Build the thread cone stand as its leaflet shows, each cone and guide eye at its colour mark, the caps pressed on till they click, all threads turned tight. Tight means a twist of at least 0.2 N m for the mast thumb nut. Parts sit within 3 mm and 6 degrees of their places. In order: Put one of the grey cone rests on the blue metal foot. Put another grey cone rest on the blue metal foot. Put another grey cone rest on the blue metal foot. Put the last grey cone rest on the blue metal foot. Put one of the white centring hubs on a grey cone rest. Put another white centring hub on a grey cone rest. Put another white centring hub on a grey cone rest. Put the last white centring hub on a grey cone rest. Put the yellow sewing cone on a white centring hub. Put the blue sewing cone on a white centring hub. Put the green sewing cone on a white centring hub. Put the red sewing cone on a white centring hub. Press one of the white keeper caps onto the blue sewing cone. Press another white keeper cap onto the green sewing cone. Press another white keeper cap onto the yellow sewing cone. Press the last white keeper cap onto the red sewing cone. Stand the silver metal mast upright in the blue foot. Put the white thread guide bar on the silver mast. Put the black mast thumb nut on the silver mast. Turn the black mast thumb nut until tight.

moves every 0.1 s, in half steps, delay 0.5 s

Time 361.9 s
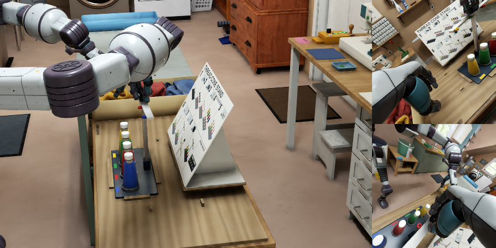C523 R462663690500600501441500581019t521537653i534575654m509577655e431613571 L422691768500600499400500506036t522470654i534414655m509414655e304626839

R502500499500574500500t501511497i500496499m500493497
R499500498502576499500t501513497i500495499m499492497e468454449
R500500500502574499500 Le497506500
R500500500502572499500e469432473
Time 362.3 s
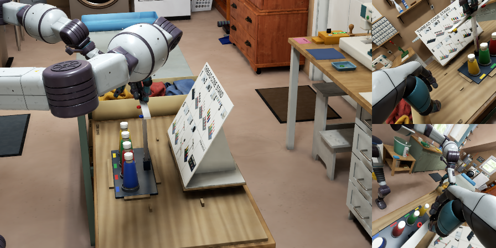C523 R462663690500600500447500585018t522538653i533576654m509577655e431612571 L422691768500600499400500506036t522470654i534414655m509414655e304626839

R500500500502568499500
R500498500502564499500e475430494
R502500499502562499500
R502500499502564499500e493472508
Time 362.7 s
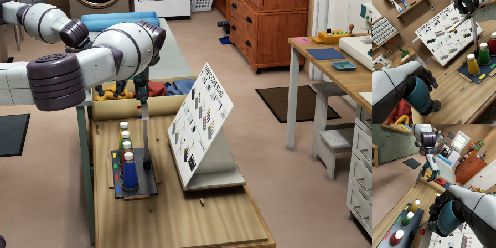C523 R462663690500600499496501600017t521538653i534575654m509577655e425605561 L422691767500600499400500506036t522470654i534414655m509414655e304626839

R500500500499566498500e509512508
R500500500499568498500e523544513
R503500500499576498500e534560527
R503502500499588498500
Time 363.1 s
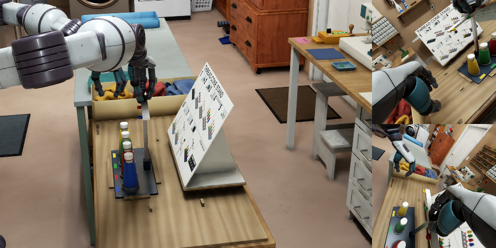C523 R462663690500600500543500590016t521539653i534574654m508577655e420591558 L422691768500600499400500506036t522470654i534414655m509414655e304626839

R503502500499598498500
R500500500499602498500e531470598
R500500500497604500500e526456612
R500500500494604499500e524458618
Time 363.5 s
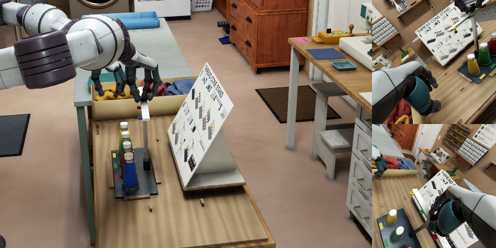C523 R462663690499600500581500559016t521539653i534574654m508577655e421591560 L422691768500600499400500506036t522470654i534414655m509414655e304626839

R500502500494604499500e516456622
R500500500496604501500e498426624
R499500498496604501500e482410623
R499500498496602501500e476420615
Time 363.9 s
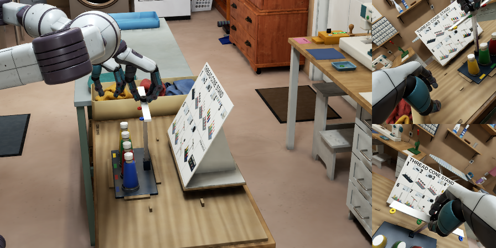C523 R462663689499600502600501493016t521539653i534574654m508577655e428593573 L422691768500600500400500506036t522470654i534414655m509414655e304626839

R499500498496588501500e477440597
R502500499497570500500m500492497e486468567
R502500499497544500500t501506499i499498500m500496499
R500500497498518501500t500499500i500501500m500499500
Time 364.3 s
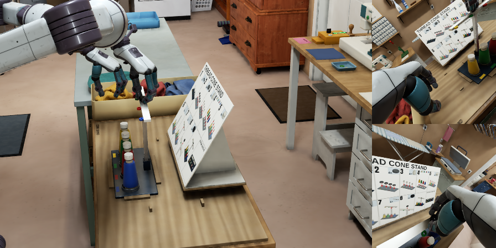C523 R462663689500600502568502426016t521539653i534574654m508577655e430582596 L422691767500600500400500506036t522470654i534414655m509414655e304626839

Rm500501500
hold
Rt500500499i500501500m500501500
Rt500499500i500502500m500502500
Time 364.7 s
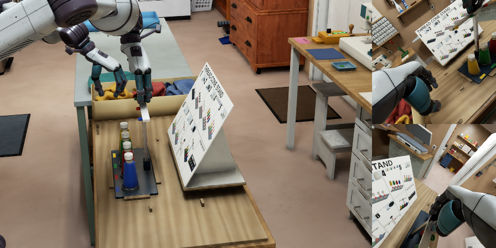C523 R462663689501600501516501401016t521539653i534574654m508577655e426570615 L422691768500600499400500506036t522470654i534414655m509414655e304626839

R501500502t500495500i500507500m500506500
Rt500493500i500510500m500508499
Rt500495500i500507500m500505499
Rm500501500
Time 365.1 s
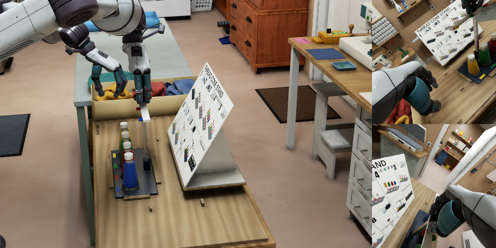C523 R462663689500600500512500401020t521537654i534575654m508579655e426570616 L422691767500600499400500506036t522470654i534414655m509414655e304626839

hold
hold
R500500500500490500500t500501500
R500500500500474500500m501500500
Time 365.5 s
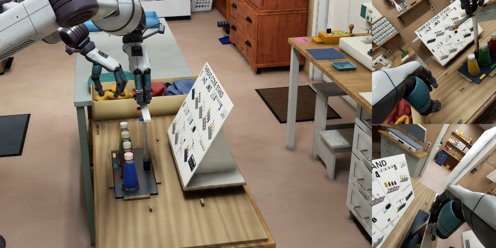C523 R462663689500600500512500401032t521532653i534583654m508585654e427570616 L422691768500600499400500506036t522470654i534414655m509414655e304626839

R500500500500452500500
R502500499500432500500e489482460
R500500500500416500500
R498498501502404499500e485484425
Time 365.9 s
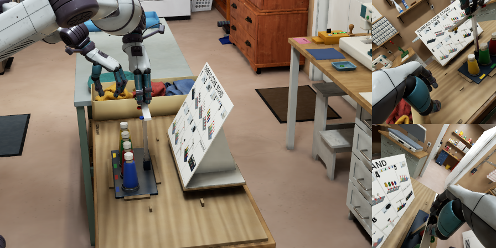C523 R462663689500600500513500401034t521530653i534584654m508585655e426570616 L422691768500600499400500506036t522470654i534414655m509414655e304626839

R500498500502398499500
R500498500502396499500e485504393
R500502500503396500500e484516385
R498500501503396500500
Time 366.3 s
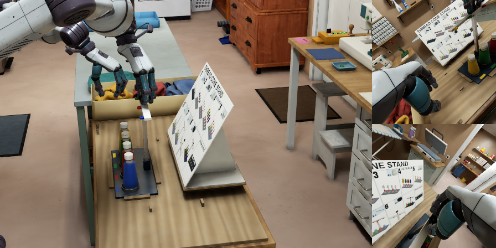C523 R463663689500600500550500413033t521531653i534584654m509585655e425568612 L422691768500600499400500506036t522470654i534414655m509414655e304626839

R498498501503398500500e483536384
R497500500504402502500
R500500500506410501500e479528415
R502500499506422501500
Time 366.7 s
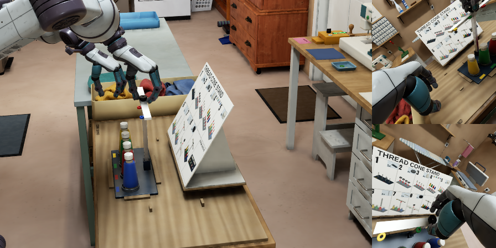C523 R463663690500600499595500470033t521531653i534584654m509585655e423567595 L422691768500600499400500506036t522470654i534414655m509414655e304627839

R501496502506430501500e487522451
R500500500504434502500
R501500502503436500500
R503502500501440502500e520588467
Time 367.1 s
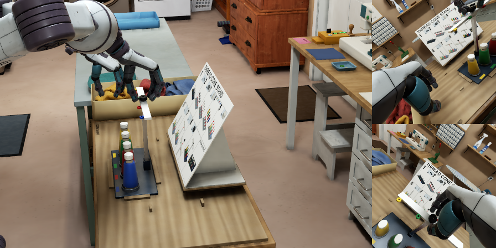C523 R462663690500600498591501541033t521531653i534584654m509585655e419573573 L422691767500600499400500506036t522470654i534414655m509414655e304626839

R500500500501440502500e526608472
R500502497502438503500
R502500499502434503500
R498502501501432502500t500501500i500499500m500498500e527562522
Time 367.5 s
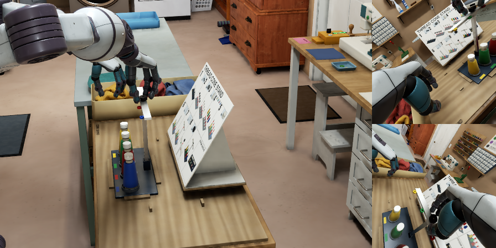C523 R462663690501600499559500581033t521531653i534584654m509585655e417578563 L422691768500600499400500506036t522470654i534414655m509414655e304626839

R500502503500426503500t500505500i500496500m500495500
R500500503498418501500i500495500m500494500e536554553
R500502500500422503500t500505500m500494500
R500500500500434503500t500504500i500495500m500494500e527526555
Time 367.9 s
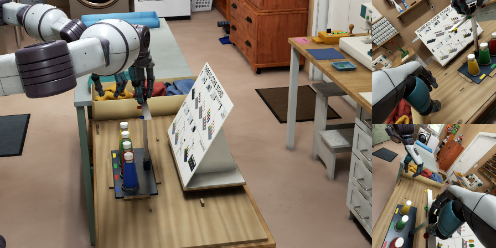C523 R462663690501600500518500598033t521531653i534584654m509585655e421596558 L422691767500600500400500506036t522470654i534414655m509414655e304627839

R498500501500456503500t500504500i500495500m500494500
Rt500499500m500500499
Ri499495500
Ri499495500
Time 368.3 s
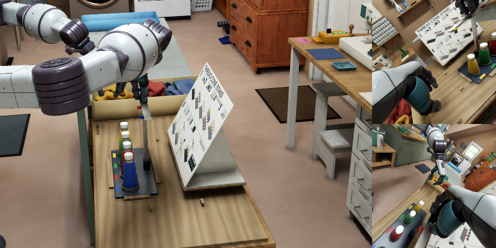C523 R462663690502600500463500593024t521536653i534581654m509580655e427608564 L422691768500600500400500506036t522470654i534414655m509414655e304627839

Ri500495500
Rt500506499i500500499m499499500
Rt501510498i500499499m499497500
hold
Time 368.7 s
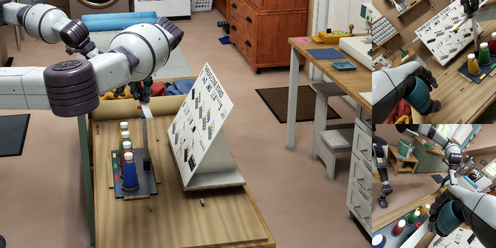C523 R462663690500600501440499580020t521536654i534576655m510577655e431612571 L422691768500600499400500506036t522470654i534414655m509414655e304627839

R500500500500508500500i499496499m500497499
R500500500500522500500t501508498m500496498
R502500499500544500500t501509498i499495498e483480465
R502500499500564500500i499495498m500496498
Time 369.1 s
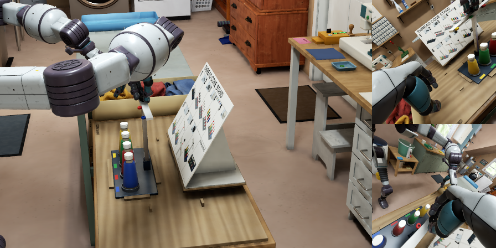C523 R462663690500600501441500580019t521536654i534574655m509578654e431612572 L422691768500600499400500506036t522470654i534414655m509414655e304626839

R500500497500576500500t502511497i499494498m500495498
R499500498502576499500t502512497e465448451
R500498500502574499500
R500498500502570499500m500495498
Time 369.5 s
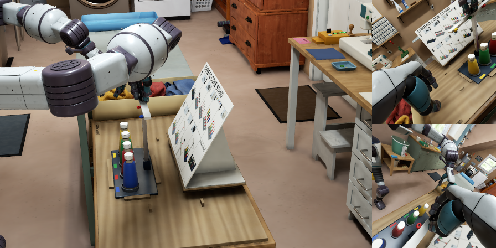C523 R462663690500600500450500586017t521538653i534574655m509577654e431612570 L422691768500600499400500506036t522470654i534414655m509414655e304626839

R500498500502566499500t503512497e473430488
R502498499502564499500
R502498499502564499500
R500500500500564497500e499486508
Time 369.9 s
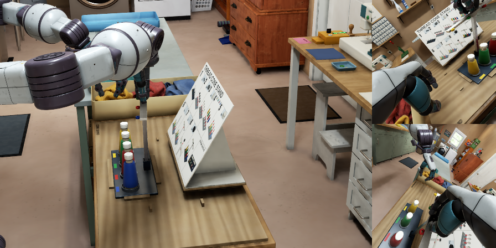C523 R462663690500600499501501600016t520538653i534574654m509576654e425603561 L422691767500600499400500506036t522470654i534414655m509414655e304626839

R500500500499566498500e515530506
R502500499499570498500e527554515
R504500499499582498500e534550534
R503500500499594498500
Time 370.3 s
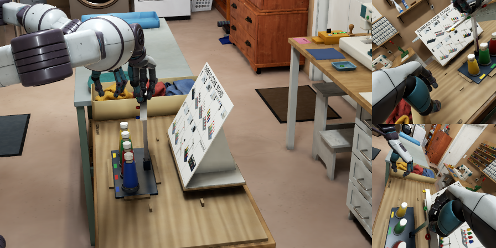C523 R462663690499600500547500588016t521538653i534574654m509576654e420590558 L422691768500600499400500506036t522470654i534414655m509414655e304626839

R501500502499600498500
R498500501496602498500e531466605
R500500500494604499500e525452617
R502500499494606499500e521456618
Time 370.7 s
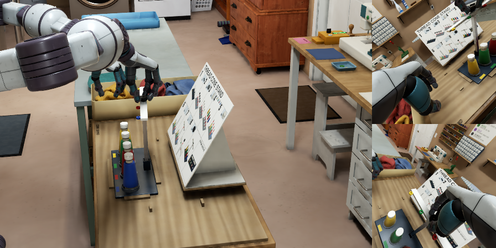C523 R462663690499600501584500555016t521539653i534574654m509576654e422593560 L422691767500600499400500506036t522470654i534414655m509414655e304627839

R502500499496606501500e508442621
R499500498496604501500e489414623
R499498498494602499500e478410621
R499498498494598499500e475426611
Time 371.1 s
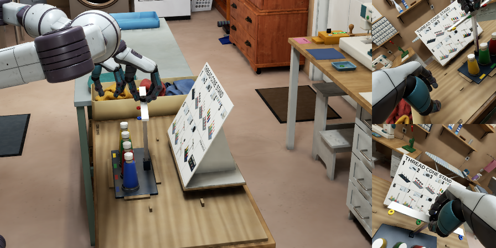C523 R462663690500600502599501485016t521538653i534574654m509576654e429593575 L422691768500600500400500506036t522470654i534414655m509414655e304627839

R500498500496582501500e478448586
R502498499498560501500t502509498i499495499m500496499
R500498497498534501500t501503499i500498499m500499499
Rt500499500i500501500m500500499
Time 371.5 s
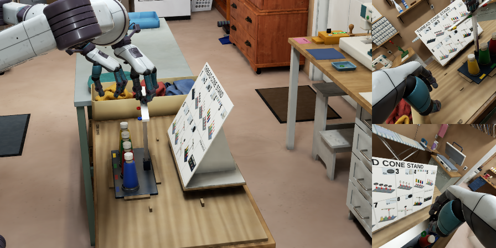C523 R462663689500600502562502421016t521538653i534574654m509576654e430580599 L422691767499600500400500506036t522470654i534414655m509414655e304627839

Rm500501500
Rt500499500i500501500
Ri500501500m500501500
Rt500497500i500503500m500503500
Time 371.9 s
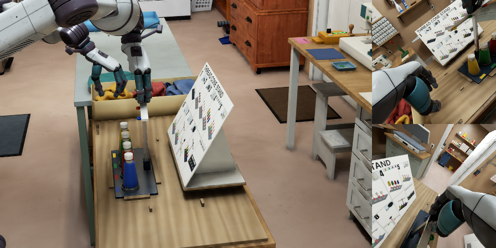C523 R462663689501600501513501401016t521538653i534574655m509577654e426570615 L422691768500600499400500506036t522470654i534414655m509414655e304626839

Rt501493500i500510500m500508500
Rt501494500i499509500
Rt501497500m500504500
hold
